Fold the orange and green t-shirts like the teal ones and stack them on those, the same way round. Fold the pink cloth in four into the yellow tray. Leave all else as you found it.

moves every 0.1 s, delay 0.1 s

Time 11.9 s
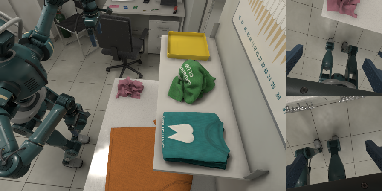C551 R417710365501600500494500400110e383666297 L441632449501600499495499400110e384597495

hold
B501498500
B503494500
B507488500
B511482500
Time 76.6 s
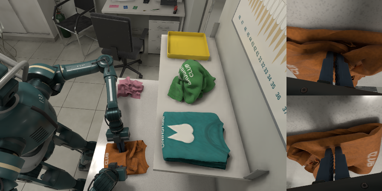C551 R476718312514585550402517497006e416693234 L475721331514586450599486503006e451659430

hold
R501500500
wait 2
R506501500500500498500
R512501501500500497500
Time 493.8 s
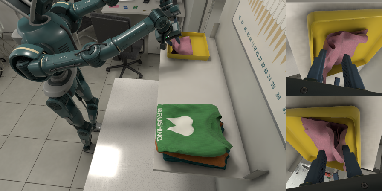C551 R544631440548579538412547512031e452614394 L545631460536580453587453487030e455602508

R481474490499499494500 L484473512500499494500
R479474490500497493516 L480473513499498493516
R475475490499497492500 L476476514498497492500e475473542
R473478492499497492509 L474480512499497492509e474481542
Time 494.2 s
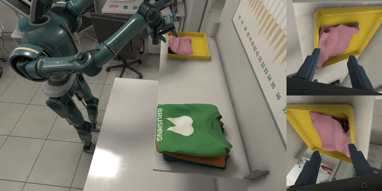C551 R535619435554575539417555510055e449613379 L538618466545576453583445490055e448590522

R475485495499498492500 L475485509499498492500
R480492497499498493500 L479490506499499493500
R489497498 L488496503
R497499499500499499500 L496500501500500499500
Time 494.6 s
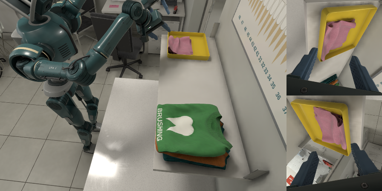C551 R525613433561569539424564507060e445613366 L528612469555570453576436493060e437583537

hold
hold
R497500498 L500500499502502498500
R494501495500500501500 L500500497505504497500
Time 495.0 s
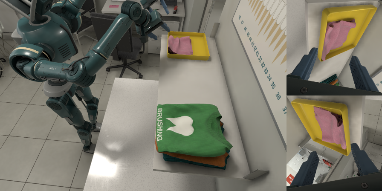C551 R526613433561569539424564507060e445613365 L528613469555570453576436493060e436583538

R492501491499500501500 L501501496507506495500
R492502490499501501500 L502501496508507495500
R491502490499501501500 L502502497508508494500
R490502490499501502500 L502501496508508494500
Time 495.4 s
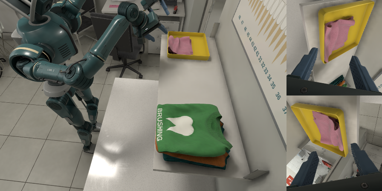C551 R523614430561569538423564506060e443614362 L528613468555570455571432482060e437582537

R489501489 L503502495509508493500
R489501488499500502503 L503502494510509493500
R488502486498501502500 L504503495511510492500
R487503487 L504503495511510492500
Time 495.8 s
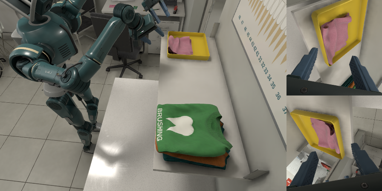C551 R518614425560571537422562506062e441614357 L529614466557570458561429464060e438583535

R487503487498501502500 L505503495511510492500
R487503485 L505503493511511492503
R487502485499501502500 L505504493512511491500
R486503485499501502500 L505504493512511491500
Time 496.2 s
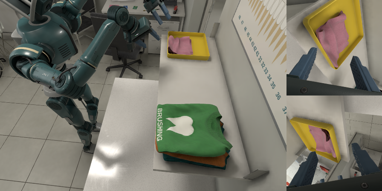C551 R512616419558574534420560506063e438615352 L531615463559570461544431442063e440584532

R485502485498501502500 L506504493512511491500
R485502485498501502503 L507504493513511491500e503500490
R486502485498501502500 L507504493514511491500e503499489
R486503484498501502500 L506504493514511492500e503500489
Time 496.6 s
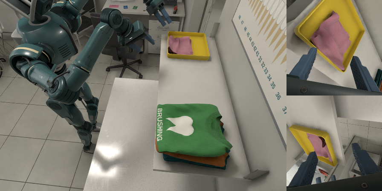C551 R507616413557576532419559506064e434615347 L534617461562569464527438427063e442584529

R485503484499501502500 L506505493514511493500
R485503485499501503500 L507505493514511492500
R486502485 L508505492514511492500
R486502485498501502500 L508505492513510492500
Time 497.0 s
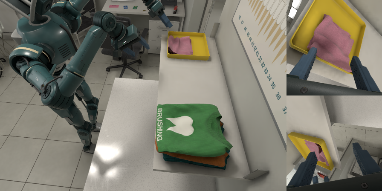C551 R500618406555578529417556506066e429616342 L537619457565569468505454411063e443585524

R486503485498501502500 L509506492513510493500
R486503485498501502503 L510507493513510493500
R487502486499501502500 L510508492513510493500
R488502487499501502500 L511508493513509492500
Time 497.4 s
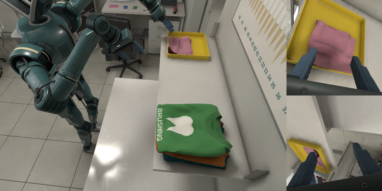C551 R495619399554580527416554506069e425617337 L541622454568568472487473405063e446587519

R488502488499500502500 L511508493512509493500
R488502488498500502500 L512508493511509494500
R489502488 L512509493510508494500
R490502489499501501500 L512510494509507494500
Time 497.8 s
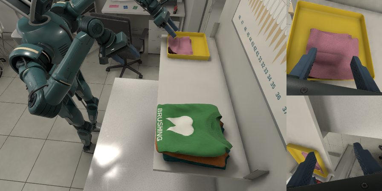C551 R490619394552582525415552505069e421618334 L545625451571566474473491404063e449590515

R490502490499501502500 L514514494506505496500
R491502491 L516517494503502498500
R493501491499501501500 L518521494
R494501492 L517521495
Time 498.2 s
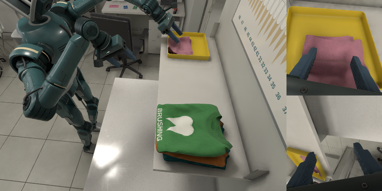C551 R486620390551583524414551506069e417619331 L551630449572564475467500405063e452595510

R496500496 L511514496
R498500499500500501500 L504504499500500500500
hold
hold
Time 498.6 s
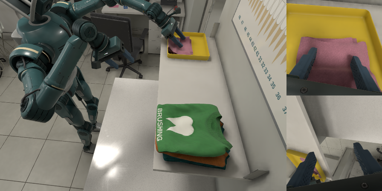C551 R485620388550584523414550506069e416619330 L555636447572564475467500405063e455601505

L500503500
L500505500
L500507500
L500506501
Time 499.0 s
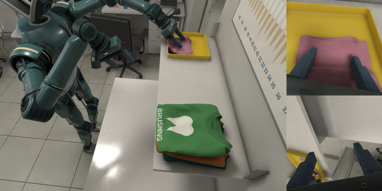C551 R485620388550584523414550506069e416619330 L555637447572564475467500405063e455602506

L500504500
hold
hold
L500500500
hold
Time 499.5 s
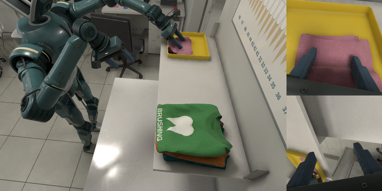C551 R485620388550584523414550506069e416619330 L555639448572564475467500405063e455602506

L500501500
L500502500
L500502500
hold
hold
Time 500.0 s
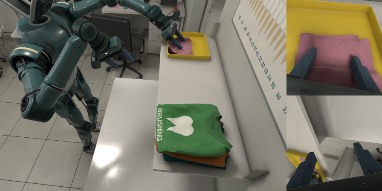C551 R485620388550584523414550506069e416619330 L555639448572564475467500405063e455602506

L500501500
L500502500
hold
L500502500
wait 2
L502502500
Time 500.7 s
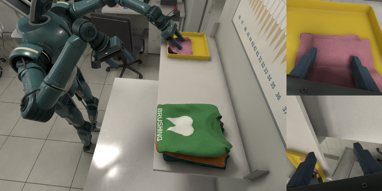C551 R485620388550584523414550506069e416619330 L555639448573564475468500405063e455602506

L504502500
L505502499
L506502499
L506502500
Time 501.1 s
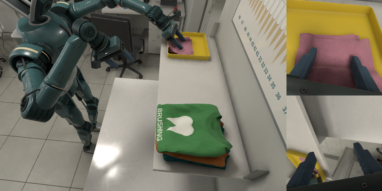C551 R484620388550584523414550506069e416619330 L556639447573564475467500405063e456603505

L505502500
L503502500
hold
hold
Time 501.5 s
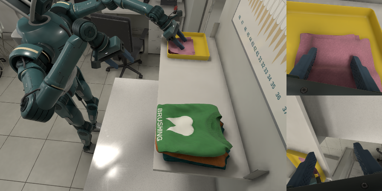C551 R484620388550584523414550506069e416619330 L558639447573564475467500405063e456605504

L502502500
L504502499
L506502499
L506502499
L507502500
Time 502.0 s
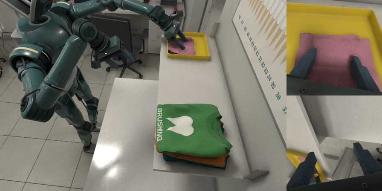C551 R484620388550584523414550506069e416619330 L559639447573564475468500405063e457607502

L507502499
L507502499
L507502499
L506502500
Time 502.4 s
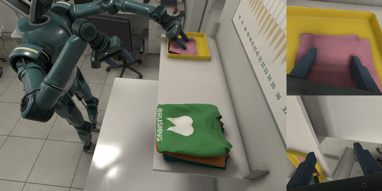C551 R484620388550584523414550506069e416619330 L562639447573564475468500405063e457610498

L505502500
hold
hold
hold
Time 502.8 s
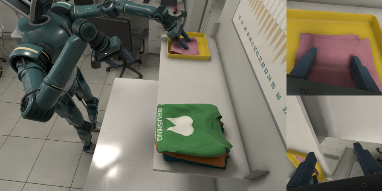C551 R484620388550584523414550506069e416619330 L564639447573564475468500405063e457613494

L499494500
L497485500
L493476501
L487473503
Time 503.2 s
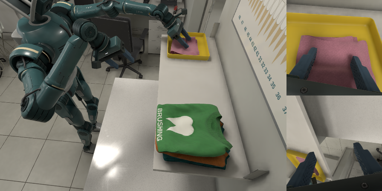C551 R485620388550584523413550506069e416619330 L563636447572564475468500405063e457612494

L481472506
L477474507499499501503
L474477507495496503500e487467527
L474480507490493504500e485469525
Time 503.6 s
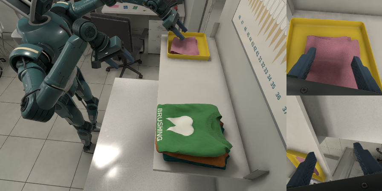C551 R485620388550584523414550506069e416619330 L556626449573564475468500405066e454600504

L474482508488491505500
L474483509488491506500
L474485509489491506500
L474486509489491505503
